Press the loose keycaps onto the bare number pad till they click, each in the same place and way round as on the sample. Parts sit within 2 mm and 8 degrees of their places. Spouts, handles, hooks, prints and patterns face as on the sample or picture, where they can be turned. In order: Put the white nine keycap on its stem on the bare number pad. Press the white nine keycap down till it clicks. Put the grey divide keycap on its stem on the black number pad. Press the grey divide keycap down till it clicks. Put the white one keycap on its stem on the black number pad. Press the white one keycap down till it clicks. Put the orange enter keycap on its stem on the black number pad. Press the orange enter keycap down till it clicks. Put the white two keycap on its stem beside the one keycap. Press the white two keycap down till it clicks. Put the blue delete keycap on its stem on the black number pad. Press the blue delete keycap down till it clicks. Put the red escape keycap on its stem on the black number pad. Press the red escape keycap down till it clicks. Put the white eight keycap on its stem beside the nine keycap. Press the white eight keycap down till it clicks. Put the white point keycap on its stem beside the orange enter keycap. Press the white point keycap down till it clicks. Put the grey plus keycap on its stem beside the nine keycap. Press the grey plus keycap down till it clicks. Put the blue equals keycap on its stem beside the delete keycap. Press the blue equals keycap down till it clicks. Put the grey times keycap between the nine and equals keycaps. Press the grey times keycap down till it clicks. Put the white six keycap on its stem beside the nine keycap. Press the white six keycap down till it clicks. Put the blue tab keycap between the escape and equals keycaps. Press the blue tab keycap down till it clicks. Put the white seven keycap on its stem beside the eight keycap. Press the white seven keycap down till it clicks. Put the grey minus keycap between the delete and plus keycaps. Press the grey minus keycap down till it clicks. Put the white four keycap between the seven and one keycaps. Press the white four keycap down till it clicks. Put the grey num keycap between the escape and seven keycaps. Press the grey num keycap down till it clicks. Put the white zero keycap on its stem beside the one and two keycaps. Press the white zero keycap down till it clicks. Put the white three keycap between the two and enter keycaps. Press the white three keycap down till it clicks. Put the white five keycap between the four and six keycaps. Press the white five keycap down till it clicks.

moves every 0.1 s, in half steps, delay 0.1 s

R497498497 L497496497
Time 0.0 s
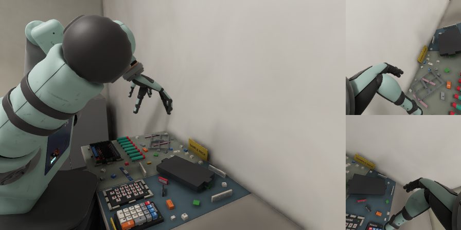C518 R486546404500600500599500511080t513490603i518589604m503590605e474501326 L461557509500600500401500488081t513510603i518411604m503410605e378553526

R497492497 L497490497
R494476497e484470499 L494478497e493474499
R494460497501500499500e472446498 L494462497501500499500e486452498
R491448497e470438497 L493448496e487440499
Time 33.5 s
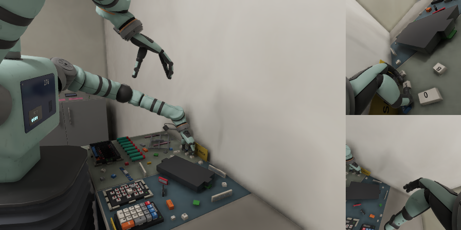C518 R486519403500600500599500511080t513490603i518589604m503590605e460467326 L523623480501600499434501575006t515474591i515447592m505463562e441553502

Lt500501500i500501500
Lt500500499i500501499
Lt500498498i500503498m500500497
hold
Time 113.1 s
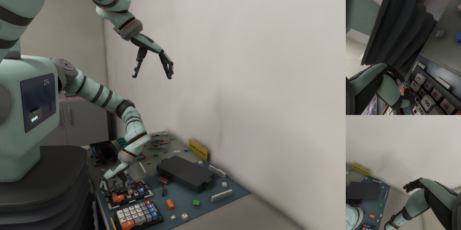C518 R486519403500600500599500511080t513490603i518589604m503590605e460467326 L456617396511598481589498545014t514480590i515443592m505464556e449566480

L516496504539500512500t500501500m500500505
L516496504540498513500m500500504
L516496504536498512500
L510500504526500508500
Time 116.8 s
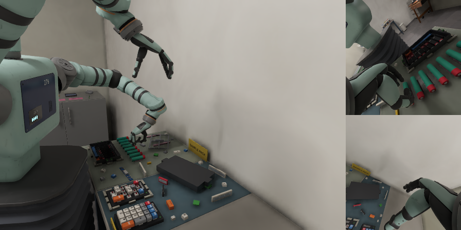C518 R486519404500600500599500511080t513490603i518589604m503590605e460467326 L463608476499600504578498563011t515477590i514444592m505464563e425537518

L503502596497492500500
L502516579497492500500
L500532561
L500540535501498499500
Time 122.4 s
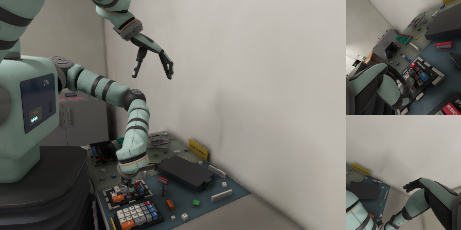C518 R486519403500600500599500511080t513490603i518589604m503590605e460467326 L466615398499600500550501413005t515474590i515450592m505463554e464549443

hold
L497500500
hold
hold
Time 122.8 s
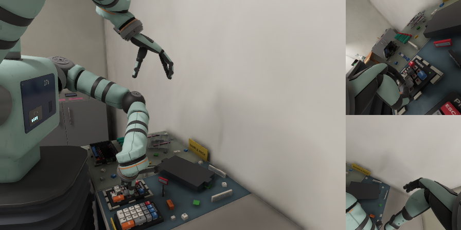C518 R486519403500600500599500511080t513490603i518589604m503590605e460467326 L466616398500600500550500413005t515474590i515450592m505463554e464550443

L499496501
hold
hold
L497498503
L499498504
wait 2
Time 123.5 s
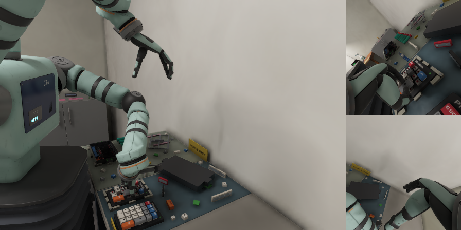C518 R486519403500600500599500511080t513490603i518589604m503590605e460467326 L466616398500600500550500413005t515474590i515450592m505463554e464550443

hold
L496500499t499496498
L494504497500502500500
L496506499
L497506500
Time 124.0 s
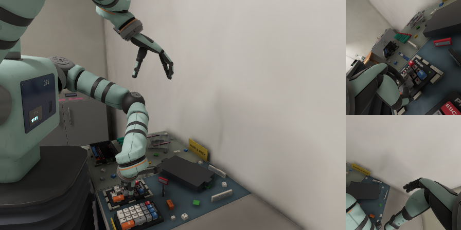C518 R486519403500600500599500511080t513490603i518589604m503590605e460467326 L466617398500600500549500413005t514474590i515450592m505463554e464551443

L497504500
L499502501
hold
hold
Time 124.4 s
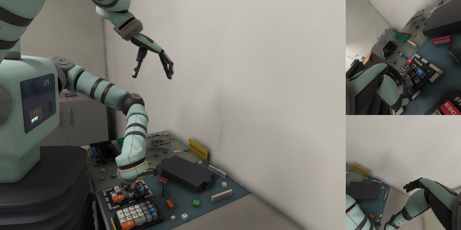C518 R486519403500600500599500511080t513490603i518589604m503590605e460467326 L466618398500600500549500413005t514474590i515450592m505463554e463552443

hold
L497498500500500497500t500498499i500502499
L497498500500500494500t501500500i500501500
Lt500501500i500499500
L497496500t500502500i500498500
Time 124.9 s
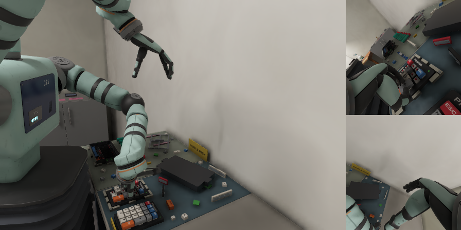C518 R486519403500600500599500511080t513490603i518589604m503590605e460467326 L466618398502600500549499413006t515475590i515450592m505463554e463552443

L497490500t499503500i500497500
L500486500t499506501i499492500m500500503
L503488494501500496500i499492500m500500505
L505494489500500492500t500503500m500500505
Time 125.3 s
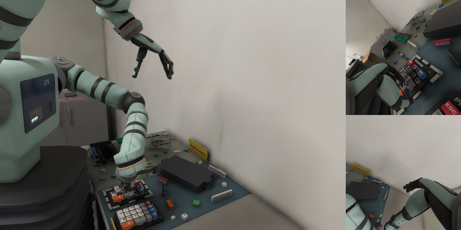C518 R486519403500600500599500511080t513490603i518589604m503590605e460467326 L466617397503600500549499413014t514480591i515443592m505463557e464551442

L509496484500500486500m500500505
L511498480501500482500
L508500486502500486500
L503504494500500492500
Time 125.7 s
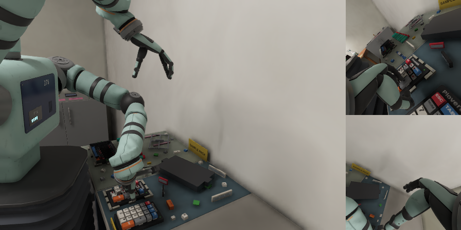C518 R486519403500600500599500511080t513490603i518589604m503590605e460467326 L469617394513599501549494413016t514481590i514440592m505463561e463550439

L500510497m500500501
L499514499
L497516500499500499500
L499520499
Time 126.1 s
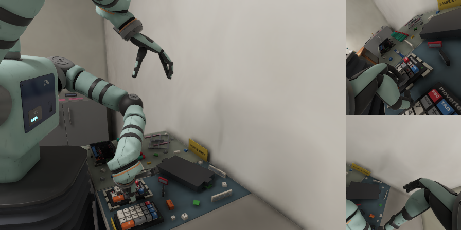C518 R486518403500600500599500511080t513490603i518589604m503590605e460467326 L469619393516599501548493413016t514481590i515441590m505463562e463552438

L501520499i499499503
L503520497
L501520496496500499500i498498506
Li498498507
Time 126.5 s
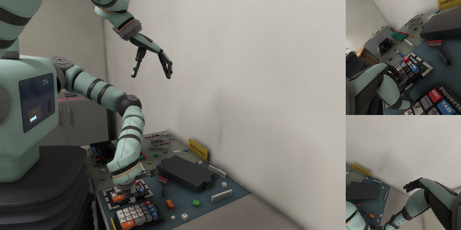C518 R486518404500600500599500511080t513490603i518589604m503590605e460467326 L469619393516599501548493413016t514481590i515441587m505463562e462553438

Li498498508
hold
L500516497t500497500i498498507
L500506497i499502505
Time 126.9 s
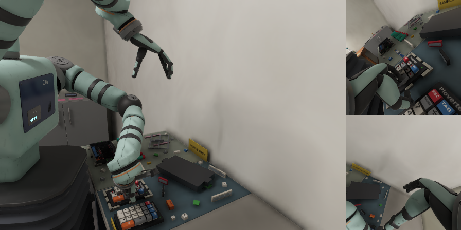C518 R486519404500600500599500511080t513490603i518589604m503590605e460468326 L469619393516599501548493413016t514480590i515441588m505463562e462553438

L501492496i500502504
L500468497t500501500i499499502
L496448502t501495498i501505498m500500499
L486452515499494501500t502488496i502511495m500500497
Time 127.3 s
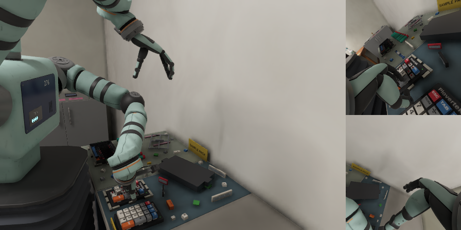C518 R487519403500600500599500511080t513490603i518589604m503590605e460468326 L470614393516599500548492413014t514479590i514442592m505463562e464550439

L475468532500488503500t500500501i500502500m500501500
L465482552500478506500t500499500i500502500e506492555
L454492569499470510500t499506502i499495503m500500502e502504576
L446498581499466513500e496506592
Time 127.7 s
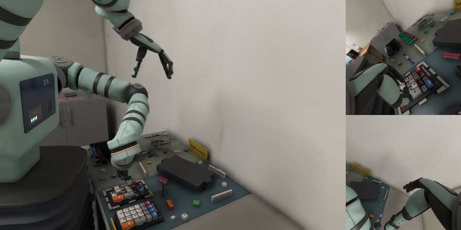C518 R486518403500600500599500511080t513490603i518589604m503590605e460467326 L463608401513599501559493420006t515474590i515447590m505464562e466544447

L443500587499466513500e489510599
L443500587497464511500i500499500
L443506584497464511500
L451518572499470510500
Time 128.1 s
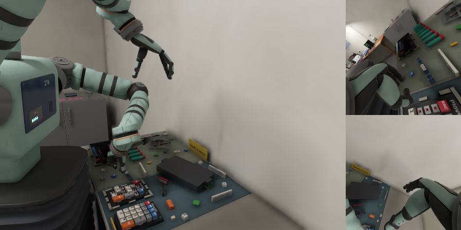C518 R486519403500600500599500511080t513490603i518589604m503590605e460467326 L451609420505600501579496438011t514477590i514444592m505463563e464546469

L462534555499478507500
L475544532500486506500
L488548516
L495542506
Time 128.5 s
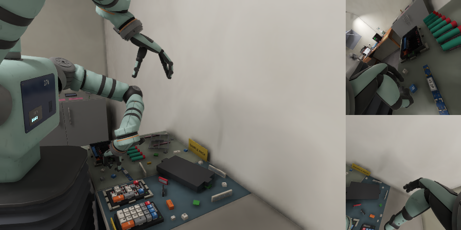C518 R486518404500600500599500511080t513490603i518589604m503590605e460467326 L444617430500600500587500451011t514477590i514444592m505463563e456552484

L497530500500500500500
L499516499
L499504499
L499500499
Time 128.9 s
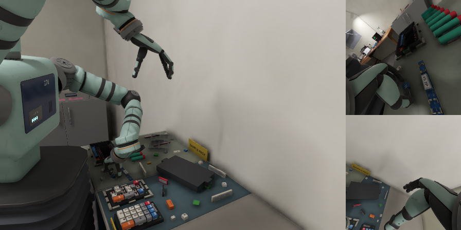C518 R486519403500600500599500511080t513490603i518589604m503590605e460467326 L444623431500600500587500451011t514477590i514444592m505463563e453557484

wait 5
L499498499
hold
hold
L497498500500498500500t500497500i500503500
L497500500t501495500i501505500
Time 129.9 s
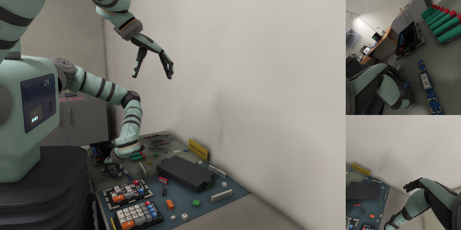C518 R486519403500600500599500511080t513490603i518589604m503590605e460467326 L444624430500600500587500451011t514477590i514444592m505463563e453557483

hold
Li500505500
Lt500503500i500501500
Lt500501499i500502499m500500499
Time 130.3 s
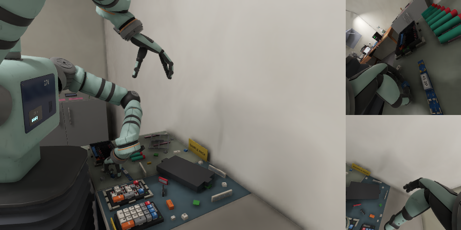C518 R486519403500600500599500511080t513490603i518589604m503590605e460467326 L444624430500600500587500451005t515473591i515448592m505463563e453558484

Lt500498498i501503498m500500497
hold
Lt500497499i500504499m500500497
Li500504499m500500497
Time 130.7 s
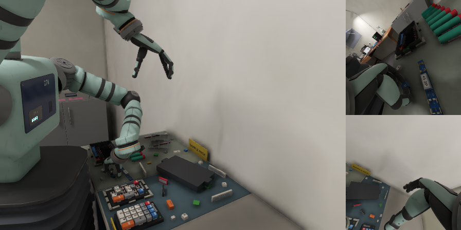C518 R486519403500600500599500511080t513490603i518589604m503590605e460467326 L444624430500600500587500451005t515474590i515449591m505463560e453558484

Lt500497499
L497494500m500500497
L497482500
L499468499500498500500e504484504
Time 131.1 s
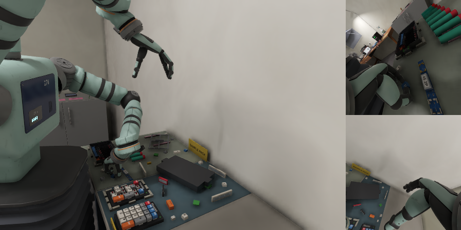C518 R486519403500600500599500511080t513490603i518589604m503590605e460467326 L444623431500600500587500451005t515474590i515450592m505463557e453557484

L504450496500496500500t501496499m500499498e511470505
L508438491500492500500e518458504
L521446481500478500500e516464498
L537462469500462500500
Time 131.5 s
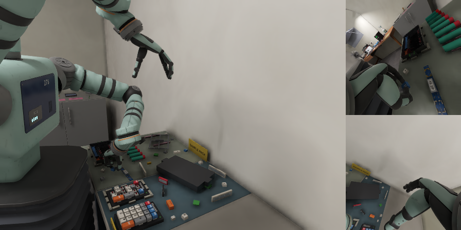C518 R486519403500600500599500511080t513490603i518589604m503590605e460467326 L445614430500600500589500454006t515474590i515450592m505462555e456551485

L551480458500448500500
L559492449500440500500
L565496446500436500500
L565498446499434499500
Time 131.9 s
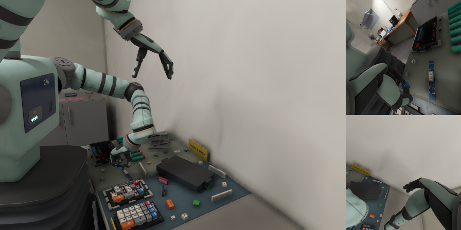C518 R486519403500600500599500511080t513490603i518589604m503590605e460467326 L456609421500600500599500490006t515474590i515450592m505462554e458548482

L561500450500436497500
L554504455500442497500
L541516465499458499500
L526526478499472499500
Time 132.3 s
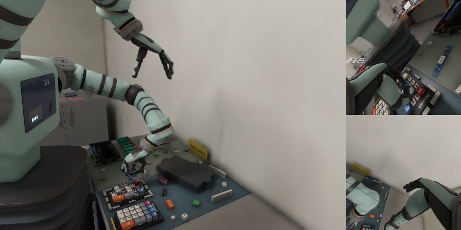C518 R486519403500600500599500511080t513490603i518589604m503590605e460467326 L471610409499600500591500540006t515474590i515450592m505462554e459551476

L511528488500486497500
L501524496
L499514499
L497506500
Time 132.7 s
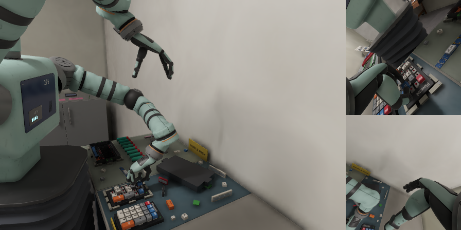C518 R486519403500600500599500511080t513490603i518589604m503590605e460467326 L474615406500600500587500549006t515474590i515450592m505462554e458555474

L497502500500498500500
hold
hold
L499500499
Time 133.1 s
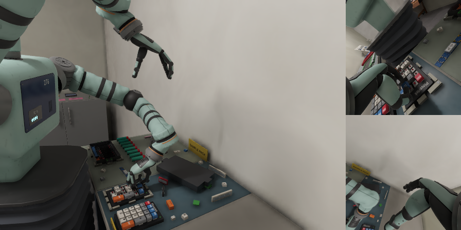C518 R486519403500600500599500511080t513490603i518589604m503590605e460467326 L474616406500600500587500549006t515474590i515450592m505462554e458555474

L499506499500502500500
L497510500
L497510500
L499506499
